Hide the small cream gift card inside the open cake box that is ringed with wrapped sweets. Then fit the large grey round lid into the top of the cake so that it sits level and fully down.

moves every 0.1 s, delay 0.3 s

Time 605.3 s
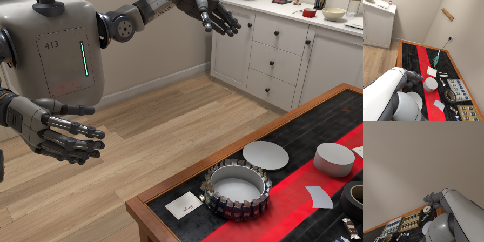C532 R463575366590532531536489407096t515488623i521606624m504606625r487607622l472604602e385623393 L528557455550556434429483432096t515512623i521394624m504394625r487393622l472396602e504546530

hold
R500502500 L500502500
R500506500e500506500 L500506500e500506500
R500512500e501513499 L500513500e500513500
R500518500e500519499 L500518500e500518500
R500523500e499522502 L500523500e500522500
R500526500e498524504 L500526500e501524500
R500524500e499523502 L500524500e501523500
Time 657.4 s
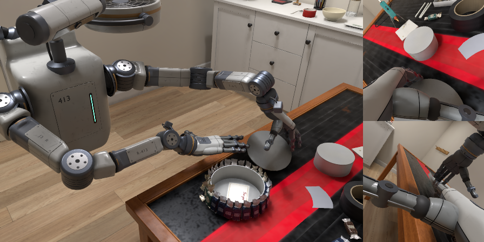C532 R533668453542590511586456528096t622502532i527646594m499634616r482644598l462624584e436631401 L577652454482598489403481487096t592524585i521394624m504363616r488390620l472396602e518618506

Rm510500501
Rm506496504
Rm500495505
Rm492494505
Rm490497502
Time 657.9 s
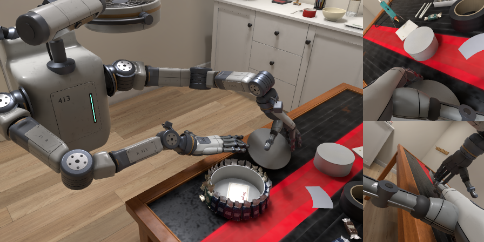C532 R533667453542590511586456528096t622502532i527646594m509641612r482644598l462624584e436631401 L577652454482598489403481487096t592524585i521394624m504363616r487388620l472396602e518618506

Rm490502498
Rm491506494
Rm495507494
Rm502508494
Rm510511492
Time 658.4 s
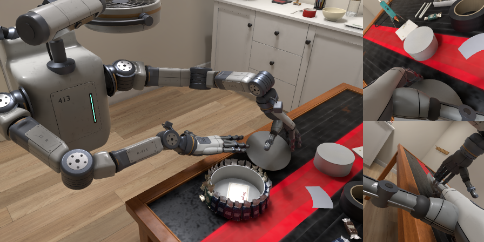C532 R533668453542590511586456528096t622502532i527646594m502632619r482644598l462624584e436631401 L577652454482598489403481487096t592524585i521394624m504363616r488390621l472396602e518618506

Rm510510492
Rm510507494
Rm507501500
Rm501496505
Rm492495505
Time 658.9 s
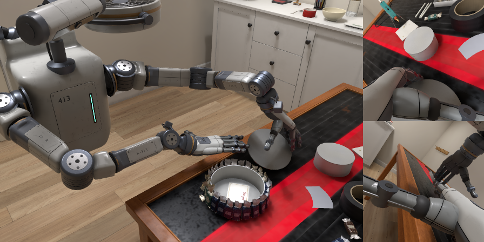C532 R533668453542590511586456528096t622502532i527646594m504641612r482644598l462624584e436631401 L577652454482598489403481487096t592524585i521394624m504363616r487388620l472396602e518618506

Rm490492507
Rm491492505
Rm491496501
Rm493504495
Rm499506495
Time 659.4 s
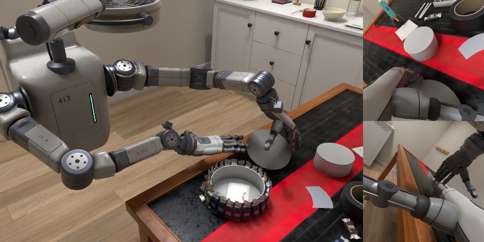C532 R533668453542590511586456528096t622502532i527646594m505636617r482644598l462624584e436631401 L577652454482598489403481487096t592524585i521394624m504363616r488389620l472396602e518618506

Rm507510493
Rm509512492
Rm510511492
Rm510507495
Rm506503499
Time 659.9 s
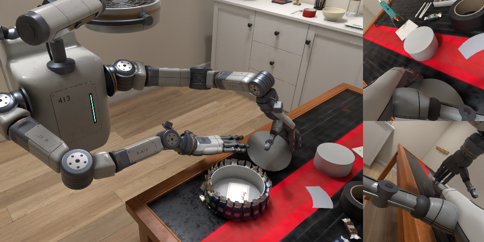C532 R533668453542590511586456528096t622502532i527646594m500634616r482644598l462624584e436631401 L577652454482598489403481487096t592524585i521394624m504363616r488390620l472396602e518618506

Rm498498503
Rm490493506
Rm490491507
Rm491493504
Rm491499499
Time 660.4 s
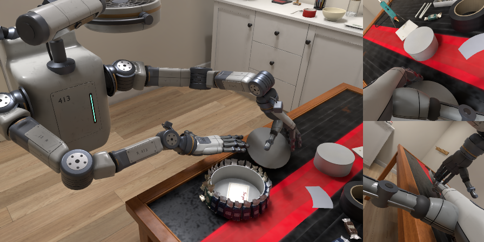C532 R533667453542590511585456528096t622502532i527646594m513643612r482644598l462624584e436631401 L577652454482598489403481487096t592524585i521394624m504363616r488388620l472396602e518618506

Rm494504495
Rm500507495
Rm509510493
Rm509512492
Rm510511492
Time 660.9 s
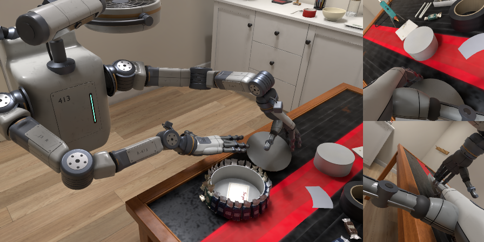C532 R533668453542590511586456528096t622502532i527646594m497632618r482644598l462624584e436631401 L577652454482598489403481487096t592524585i521394624m504363616r488391621l472396602e518618506

Rm509506495
Rm504502499
Rm495497504
Rm490494506
Rm490491507
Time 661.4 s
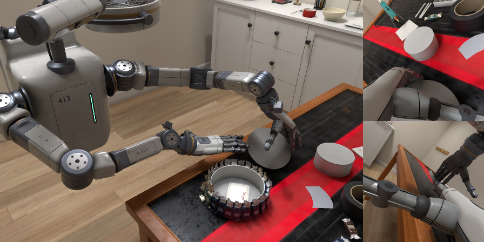C532 R533668453542590511586456528096t622502532i527646594m509643611r482644598l462624584e436631401 L577652454482598489403481487096t592524585i521394624m504363616r487388620l472396602e518618506

Rm491491505
Rm492497500
Rm496504495
Rm503508494
Rm509512492
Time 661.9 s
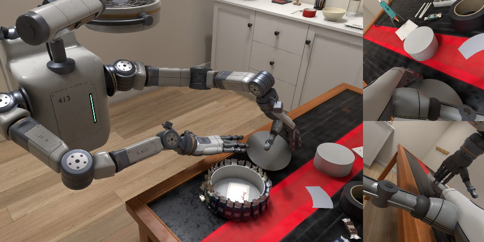C532 R533668453542590511586456528096t622502532i527646594m501631620r482644598l462624584e436631401 L577652454482598489403481487096t592524585i521394624m504363616r488391621l472396602e518618506

Rm509512492
R500501500m510509493
R499503500m508505497 L498504499
R498506500m502500501 L496507499
R497509499m493496505 L495510500
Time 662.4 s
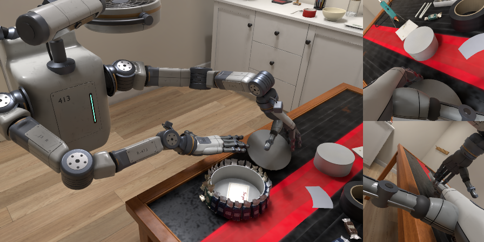C532 R533668453542590511586456528096t622502532i527646594m505639613r482644598l462624584e436631401 L577652454482598489403481487096t592524585i521394624m504363616r487389620l472396602e518618506

R496510499m490493506 L495511500
R496509500m490492506 L496510499
R497508500m491495502 L497509499
R499506499m493501498 L498507500
R500504499m500505495 L499504501
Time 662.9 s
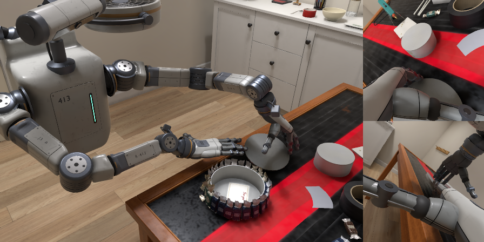C532 R532670452542590511585456528096t622502532i527646594m508638616r482644598l462624584e435634401 L576655454482598489403481487096t592524585i521394624m504363616r488388620l472396602e518619508

R500502500m507509494 L500503500i500501500
R499501500m510511492 L501503500
R496500500m510509494 L503502501
R494498499m503501500 L506498501
R494494499500501500500m497496504 L507487501500501499500r500499500
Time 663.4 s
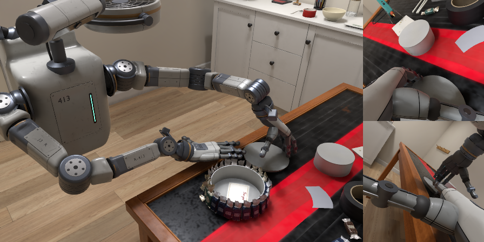C532 R531673452542590511586456528096t622502532i527646594m501636615r482644598l462624584e434636401 L575658453483598489403482487096t592524585i521394624m504363616r488392621l472396602e518619509

R495491499500501501500m496494504 L507475502499503496500r499500500
R494490499500502502500m497496502 L508467504499506491500
R494491498500503503500e500492494 L510466505499508487500
R494493497500504503500 L510470506499509485500
R495496497500504504500 L508476507499510485500r501500500
